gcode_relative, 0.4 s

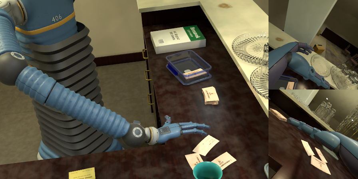R 930 -103 799, 21 49 -85, 54 66 52, 92, tips 126 40 80, 25 135 133, 5 158 130, -13 136 132. L 670 364 1257, 92 -18 -34, -14 -98 13, 116, tips 15 27 139, 23 -111 142, 6 -111 142, -11 -111 137. Camera 1545 -928 1755, -60 58 -55, 74 66 -11

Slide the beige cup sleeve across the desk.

T1 G91 G1 X6.6 Y5.2 Z-15.6 A-4.2 B-1.3 C8.1 S92.1
T2 G91 G1 X0.0 Y0.9 Z-0.3
